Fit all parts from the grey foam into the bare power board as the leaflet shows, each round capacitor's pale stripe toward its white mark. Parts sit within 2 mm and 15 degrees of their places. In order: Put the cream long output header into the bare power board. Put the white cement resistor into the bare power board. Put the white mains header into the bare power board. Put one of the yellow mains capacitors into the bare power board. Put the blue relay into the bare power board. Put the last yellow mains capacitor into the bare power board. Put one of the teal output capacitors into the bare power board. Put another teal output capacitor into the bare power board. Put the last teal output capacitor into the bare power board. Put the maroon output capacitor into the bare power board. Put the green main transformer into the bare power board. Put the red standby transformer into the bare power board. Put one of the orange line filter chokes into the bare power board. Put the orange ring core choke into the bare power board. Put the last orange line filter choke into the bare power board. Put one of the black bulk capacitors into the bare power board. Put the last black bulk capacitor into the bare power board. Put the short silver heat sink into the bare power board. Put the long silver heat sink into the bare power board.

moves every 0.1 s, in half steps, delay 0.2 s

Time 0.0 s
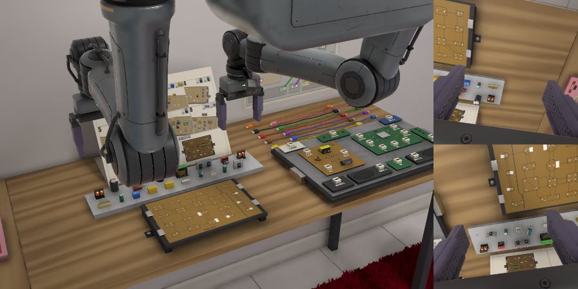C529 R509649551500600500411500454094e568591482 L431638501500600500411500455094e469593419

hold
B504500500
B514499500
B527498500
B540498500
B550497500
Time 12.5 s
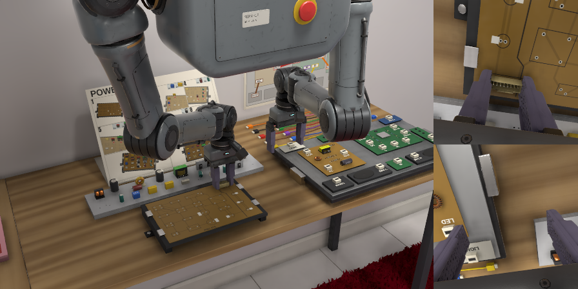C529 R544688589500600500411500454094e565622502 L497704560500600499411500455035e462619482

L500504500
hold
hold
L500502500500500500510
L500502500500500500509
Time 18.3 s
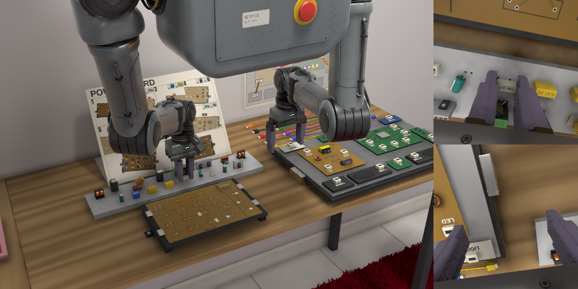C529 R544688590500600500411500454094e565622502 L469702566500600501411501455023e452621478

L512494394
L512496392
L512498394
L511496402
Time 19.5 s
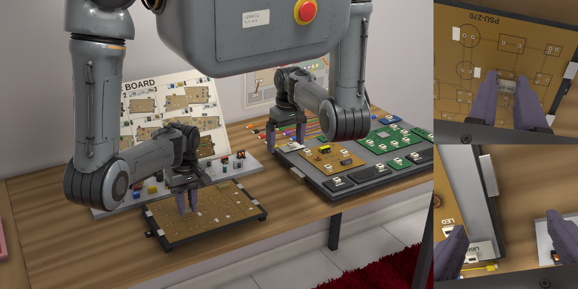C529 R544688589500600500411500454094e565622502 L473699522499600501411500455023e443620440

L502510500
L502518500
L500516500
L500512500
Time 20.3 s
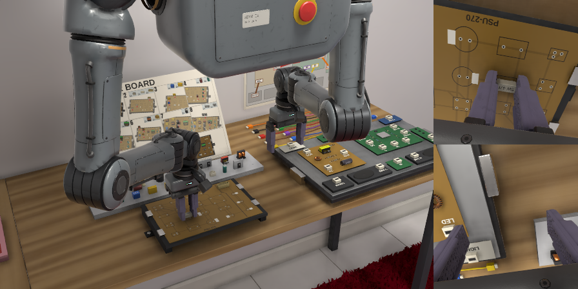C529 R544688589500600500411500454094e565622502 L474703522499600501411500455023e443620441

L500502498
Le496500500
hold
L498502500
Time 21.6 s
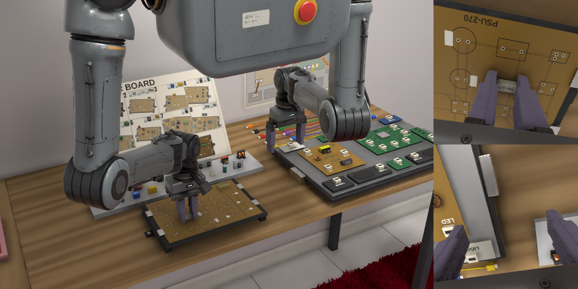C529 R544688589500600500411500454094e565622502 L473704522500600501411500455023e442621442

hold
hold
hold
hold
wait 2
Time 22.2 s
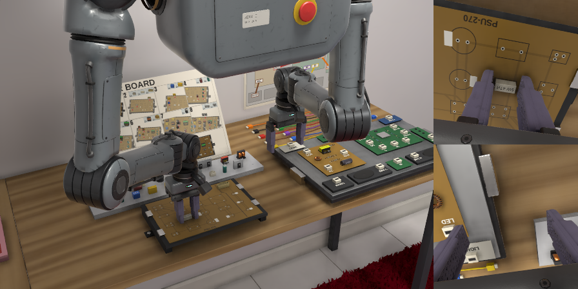C529 R544688589500600500411500454094e565622502 L474704522500600501411500455040e442621442

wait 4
L500496500
R496500498500500500460 L500492500
R471506495500500500460 L500484500
R445510492500500500460 L494474499
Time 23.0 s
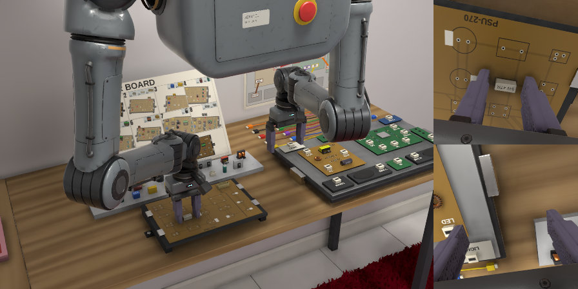C529 R544688589500600500411500454094e565622502 L474704522500600501411500455040e442621442

R418514489 L461476494
R404518484500500500460 L425482492
R397520481500500500460 L404484490
R398520483500500502470 L400484491
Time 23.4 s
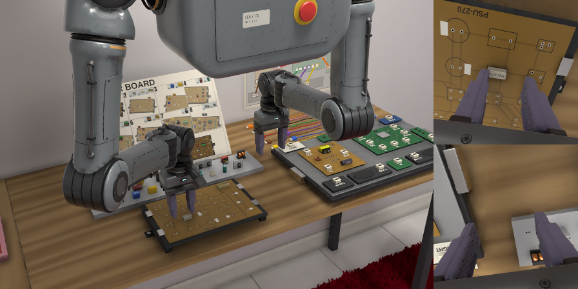C529 R530691587500600500411500454060e566622505 L468699522500600501411500455040e443620439

R398518485 L398484491
R398518483 L396484491
R402518485 L394482492
R410518486 L394482490498498500500
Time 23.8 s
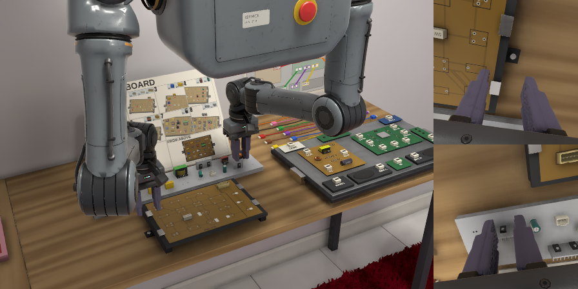C529 R505696583500600500411500454023e562623515 L442695520500600501411500455040e452619433

R432516489500502500500 L396482489
R459516492 L396484489
R481510496 L400484491
L409484492
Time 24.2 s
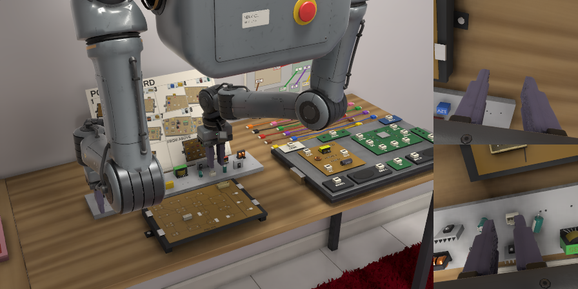C529 R490700581500600500411500455023e554623522 L419691517501600500411501454040e461620441

R500500500 L429488494
L451492495
L476496499
L494498499
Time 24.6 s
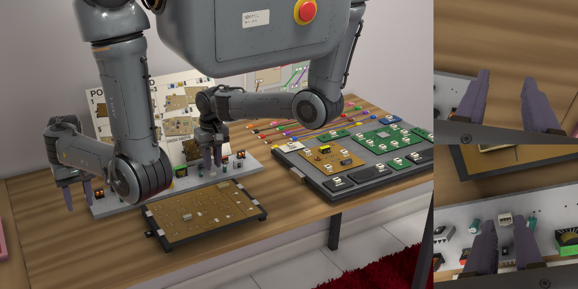C529 R489700581500600500411500455023e553623522 L403688516500600500411500454040e460622450

hold
hold
R500520502500498500500
R500538504
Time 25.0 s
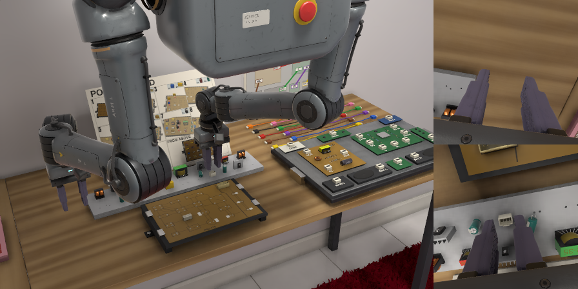C529 R489700581500600500411500455023e553623522 L402688516500600500411500454040e460622450

R500534504
R498522502
R500512500
R500504498
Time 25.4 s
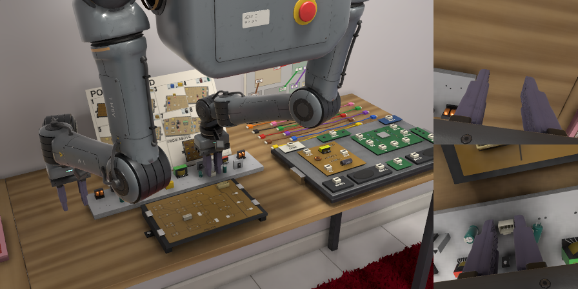C529 R489707582500600500411500454023e551622523 L402688516500600500411500454040e460622450

hold
R500500500500500500477
hold
hold
hold
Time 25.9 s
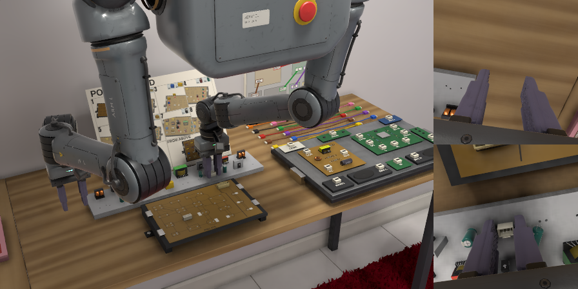C529 R489708581500600500411500454023e551622523 L402688516500600500411500454040e460622450

hold
hold
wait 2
R500486500
R500472496
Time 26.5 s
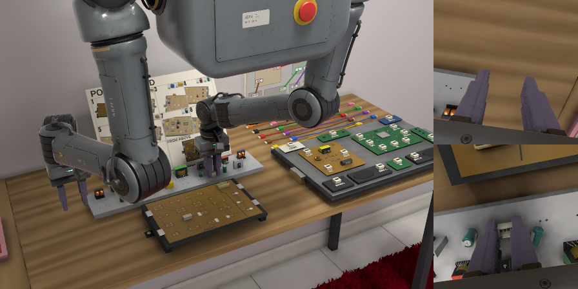C529 R489708582500600500411500454017e551622523 L402688516500600500411500454040e460622450

R493462475
R486458449
R478470424
R474488408
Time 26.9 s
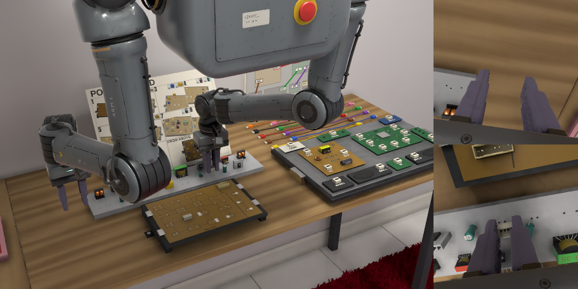C529 R487700576500600500411500454017e555623520 L402688516500600500411500454040e460622450

R473498402
R473500402
R473502402
R471500405
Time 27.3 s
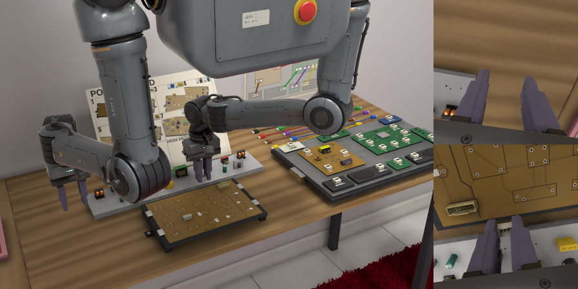C529 R481698555500600500411500454017e559623515 L402688516500600500411500454040e460622450

R471500403
R471500403
R471500403
R471500403
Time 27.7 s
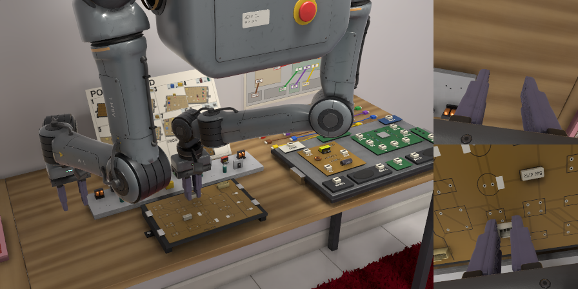C529 R475698533500600500411500454017e559623513 L402688516500600500411500454040e460622450

R474500406
R476500414
R481502436
R487504459
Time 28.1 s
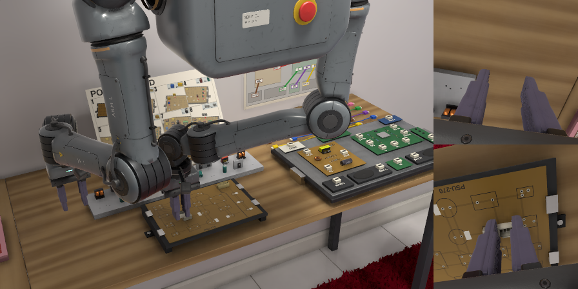C529 R469698513500600500411500454017e555623510 L402688516500600500411500454040e460622450

R494502481
hold
hold
hold
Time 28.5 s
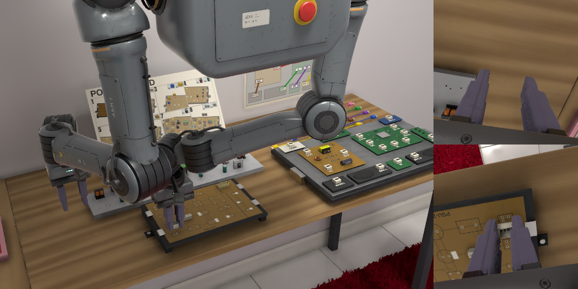C529 R467699507500600500411500454017e553622509 L402688516500600500411500454040e460622450

R500510500
R500518498498500500500
R500516498
R500510500
R500508500
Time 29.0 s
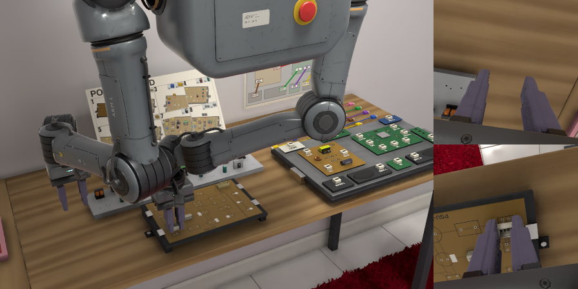C529 R467701507500600499411500454017e552622507 L402688516500600500411500454040e460622450

R498506500
R498504500
R500504500
hold
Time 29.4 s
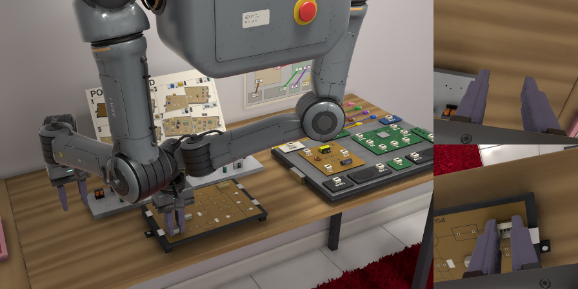C529 R467703507500600499411500454017e552622507 L402688516500600500411500454040e460622450

R502502498
hold
R500502500
R500502502
R502504502
hold
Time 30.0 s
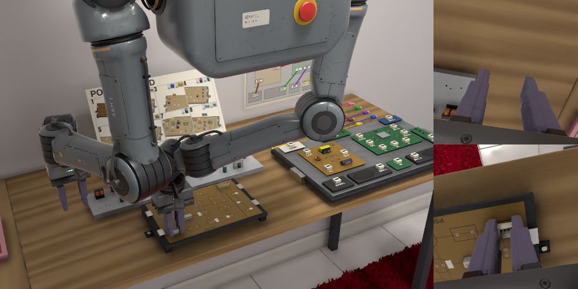C529 R466703507500600499411500454017e552622507 L402688516500600500411500454040e460622450

R502506500
R502508500
R502510500
hold
R502512500
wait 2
R502504502
R502498502
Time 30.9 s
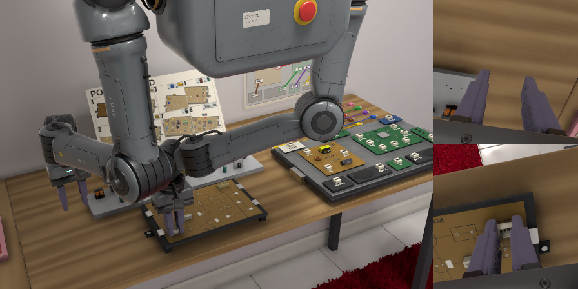C529 R466703507500600499411500454017e551622507 L403688516500600500411500454040e460622450

hold
hold
R500502500
hold
